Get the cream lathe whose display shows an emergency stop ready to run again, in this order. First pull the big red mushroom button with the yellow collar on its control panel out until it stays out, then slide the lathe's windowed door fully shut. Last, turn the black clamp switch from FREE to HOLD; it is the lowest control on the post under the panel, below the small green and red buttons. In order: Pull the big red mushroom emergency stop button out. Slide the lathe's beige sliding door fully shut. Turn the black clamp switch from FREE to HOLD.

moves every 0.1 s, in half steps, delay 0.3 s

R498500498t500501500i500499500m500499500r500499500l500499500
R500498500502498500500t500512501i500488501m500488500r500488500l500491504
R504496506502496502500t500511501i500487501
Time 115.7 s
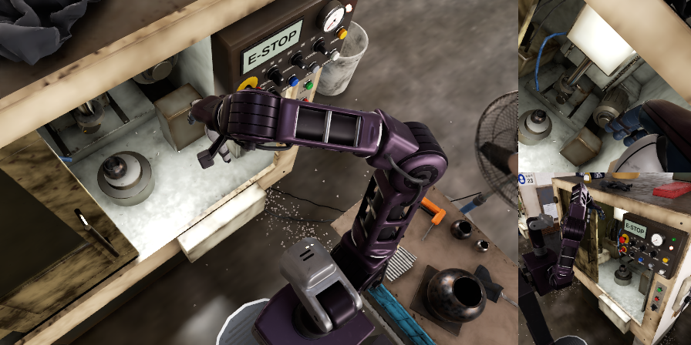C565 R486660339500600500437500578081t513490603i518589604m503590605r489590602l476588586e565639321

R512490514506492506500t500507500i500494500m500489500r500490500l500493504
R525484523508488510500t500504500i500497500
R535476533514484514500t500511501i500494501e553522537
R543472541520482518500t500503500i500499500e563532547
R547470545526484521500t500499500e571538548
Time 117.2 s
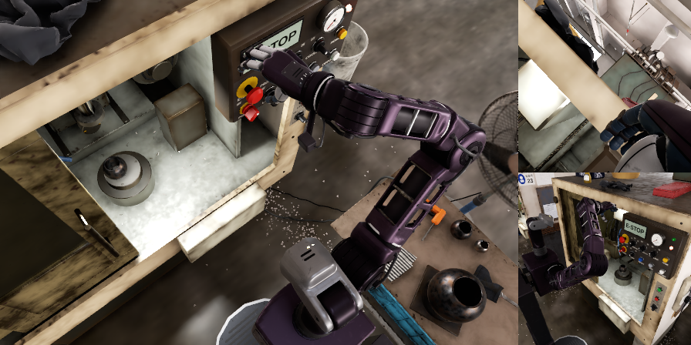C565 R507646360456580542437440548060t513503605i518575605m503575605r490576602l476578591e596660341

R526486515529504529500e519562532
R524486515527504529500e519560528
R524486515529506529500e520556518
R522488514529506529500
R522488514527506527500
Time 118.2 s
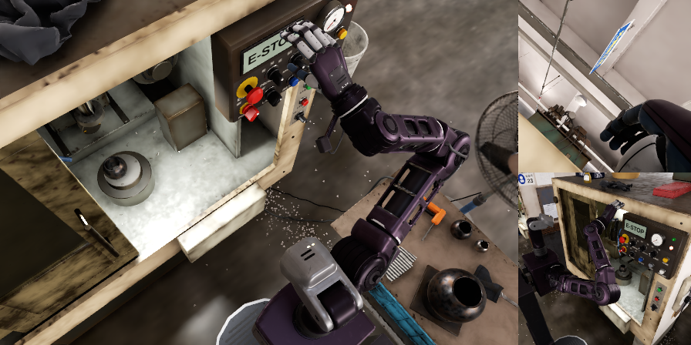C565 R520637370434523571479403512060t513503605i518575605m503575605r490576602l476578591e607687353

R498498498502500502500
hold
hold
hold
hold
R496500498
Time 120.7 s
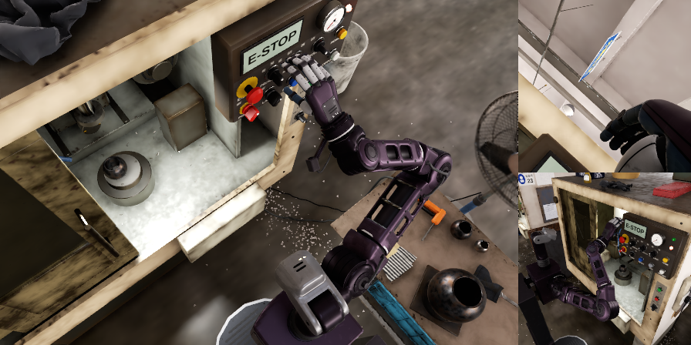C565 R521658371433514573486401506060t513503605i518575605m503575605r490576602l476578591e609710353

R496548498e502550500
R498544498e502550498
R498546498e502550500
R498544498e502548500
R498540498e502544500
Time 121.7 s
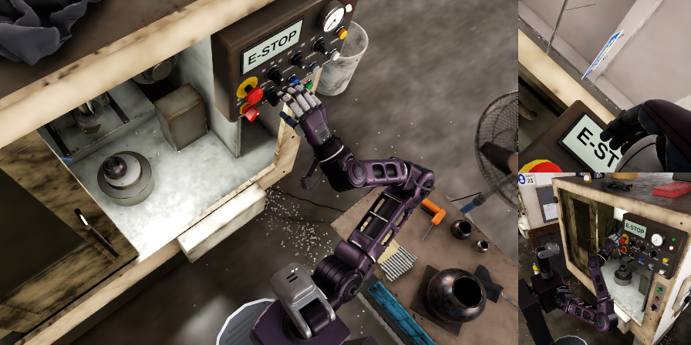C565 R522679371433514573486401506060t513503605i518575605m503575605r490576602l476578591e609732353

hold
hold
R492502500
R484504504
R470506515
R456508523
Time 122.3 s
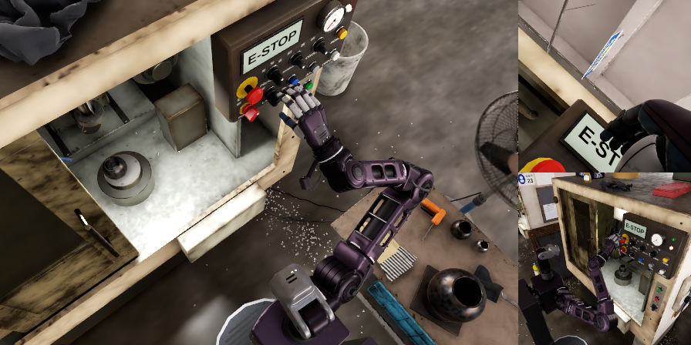C565 R521679371433514573486401506060t513503605i518575605m503575605r490576602l476578591e608733353

R447512531
R443512535
R451510533
R463508527
R474506519
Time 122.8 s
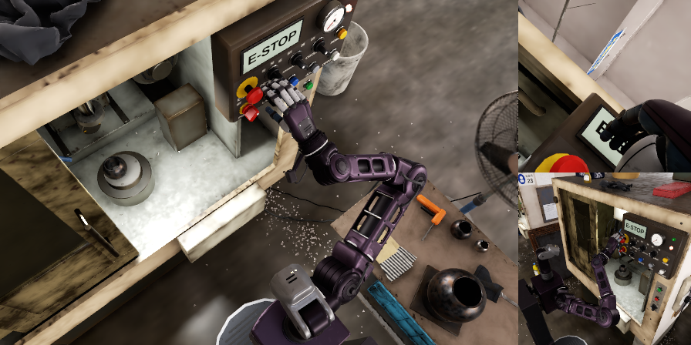C565 R513681376433515573485401506060t513503605i518575605m503575605r490576602l476578591e604731356

R484504512
hold
R496500500
hold
hold
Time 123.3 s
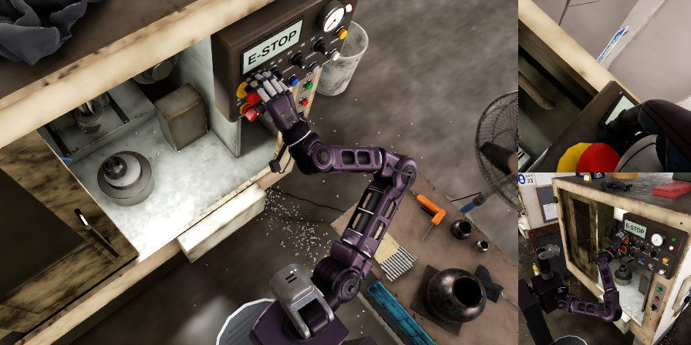C565 R506683382433515573485401506060t513503605i518575605m503575605r490576602l476578591e598730359

hold
hold
R498498496
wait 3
Rt500511500i500488500m500488500r500489500l500490501
hold
Rt500510500i500489500m500488500r500489500l500487500
Rt500498500i500495500l500496500
Ri500495500m500495500r500494500l500495500
Rt501508499i500496499m500499499r500494500l500495500
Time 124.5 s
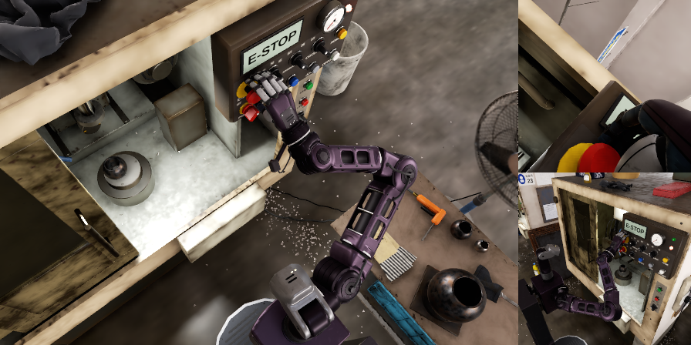C565 R505683382433514573486401506044t513510605i518566605m503567606r490568603l477569592e598730359

Rt502525495i500489497m500495498r500497500l500497500
Rt503538488i499483495m500492497r500496500l500496500
Rt504538486i499484495m500491497
R500492492t503535486i500487496m500491498r500494500l501494500
Rt503531489i500489496m500495499r500495500l501495500
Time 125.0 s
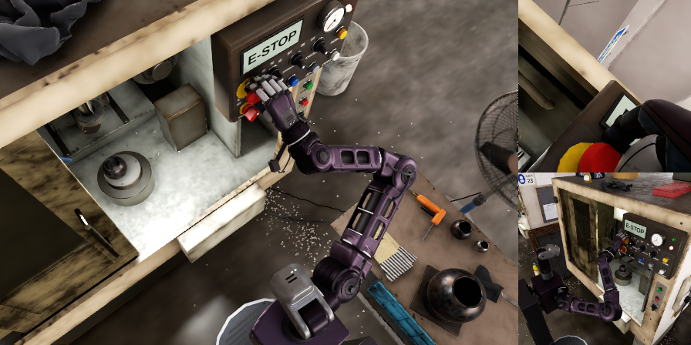C565 R505683383433515573485401507032t513513604i518557604m503559605r490559603l476560592e598730359

Rt502525493i500492498m500499501
R500492492502500500500t501518496i499496500m500503502l500498500
R500492492t501514497i499499500m500504502
Rt501511498i500501500m500505501
Rt501508499i500501500m500504501
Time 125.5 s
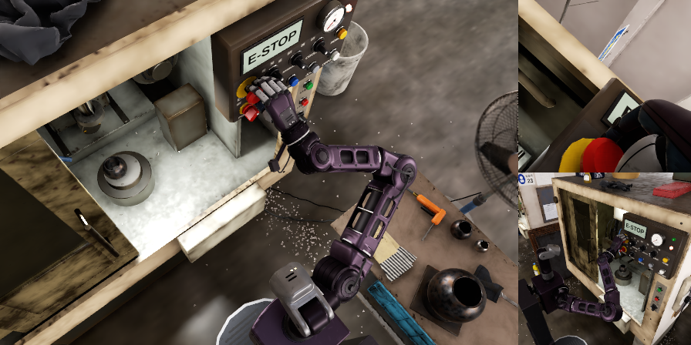C565 R505684383433514573486401506020t513517604i518551603m503548602r490553603l477554592e598730359

Rt501507500i500503501
Rt500506500m500502501
R500498492t500508500i500506501m500504501r500507500l500508500
R504498488t500510500
R506498486t500511499
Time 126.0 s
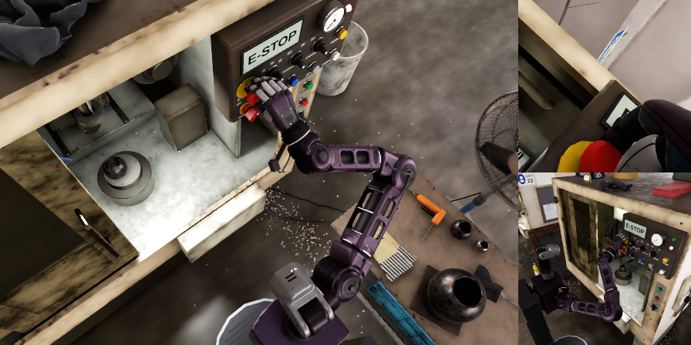C565 R505683383433514573486401506028t513513605i517553604m503555604r490552603l477553592e598730359

Rt500512499
Rt500513498
R502496492t501514498
R502496492t501515498
Rt501516497
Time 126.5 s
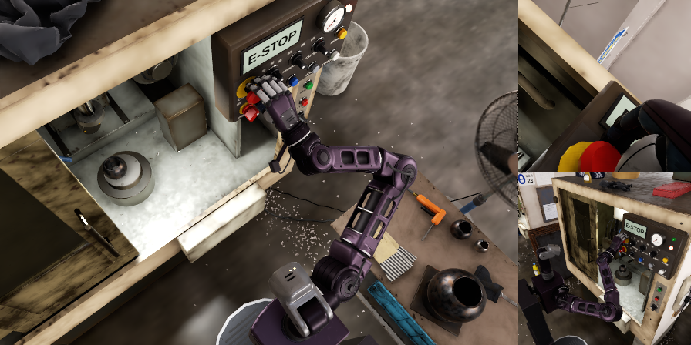C565 R506683382433514573486401506032t512514605i517559605m503558605r490559603l477561592e598730359

Rt501516497
Rt501517497
Rt501517496
R506494486t501518496
R510494480t501519496
R513492474
R517490472t502518496
R515488474t502519495
R510490480
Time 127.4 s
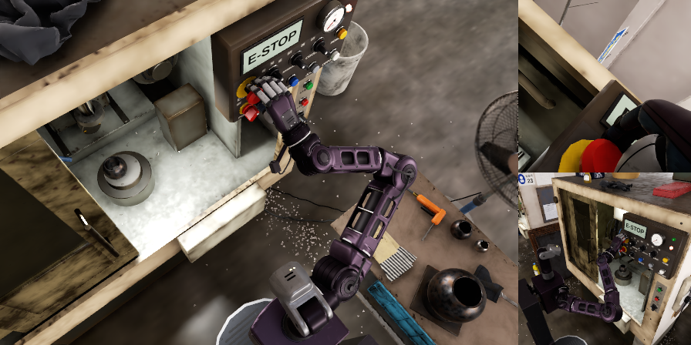C565 R506684382433514573486401506029t512517605i517559605m503558605r490559603l477561592e599731359

Rt502521495
hold
Rt502521494
Rt502522494
R502496488
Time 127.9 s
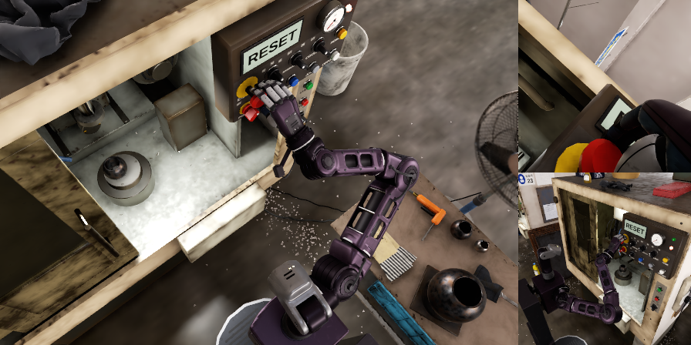C565 R508684380433514573486401506029t512517605i517559605m503558605r490559603l477561592e600731358

Rt502523493
hold
R504492488
hold
hold
R506490486t502511496i500510500m500510500r500509500l500509500
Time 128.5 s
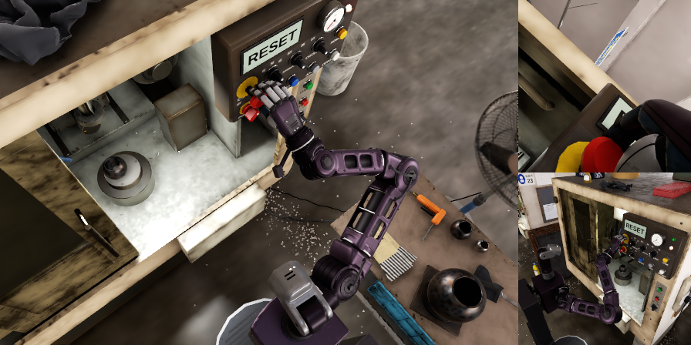C565 R508684380433514573486401506026t512520604i517559605m503558605r490559603l477561592e600731359

R508486482t502506498i500515500m500513500r500511500l500511500
R508484480t502504498i500511500r500511499
R508488480t501503499i500504500l500504500
Rt502504499l500502500
Rt502505499
Rt502506499
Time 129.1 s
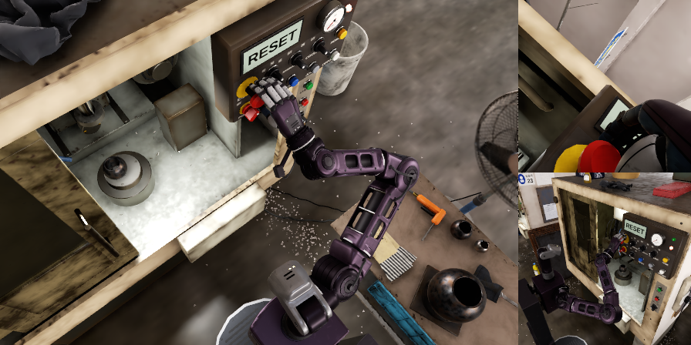C565 R508683379433514573486401506046t512513604i517572605m503571605r489571602l477572592e600731358

Rt502506500
Rt501505500
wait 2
Rt502505500
R502498492
R508498486t502504500
R515496474
R523496453496498500500
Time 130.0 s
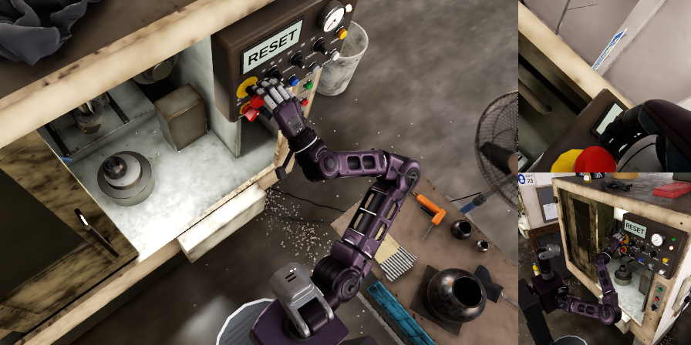C565 R509683378433513573486401505050t512509604i517571605m503571605r489572602l477573592e600731358

R519500438490494500500
R494512430478490500500t499498500
R465522433468484501500t499495500
R441530441462482501500
R427532450462480501500t499497500e452454505
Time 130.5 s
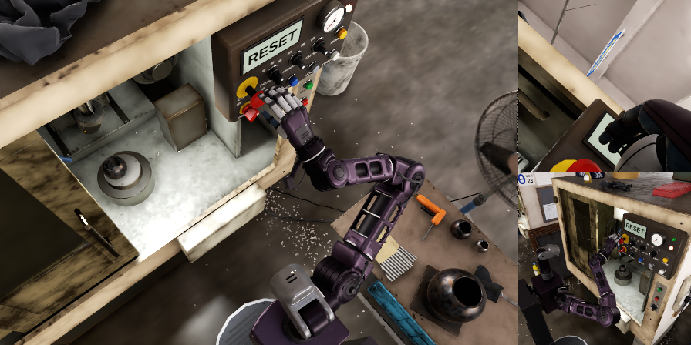C565 R513682369431516571486401509046t514513604i517571605m503571605r489572602l477573592e602729356

R421534458462480501500e446456505
R419536462464482501500e442462507
R417538464462482503500e442460501
R415540464462482503500e448454491
R415542462460484503500e446452485
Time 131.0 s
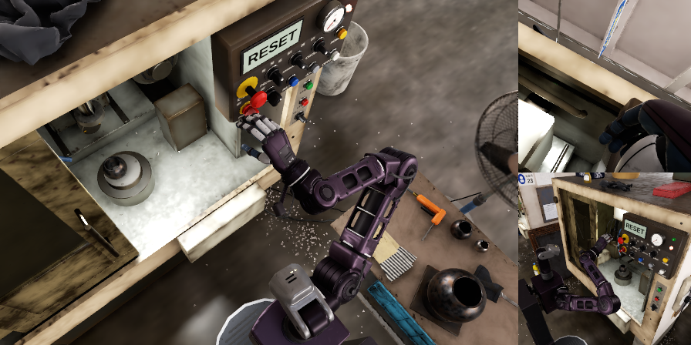C565 R498690355421534551484408537051t513508605i517571605m503571605r489572602l477573592e590718358

R415546462460486503500e440454485
R415550462460488505500e434458483
R413554464460490505500e430462482
R413558464460492505500e424468482
R413560462458494505500e416476484
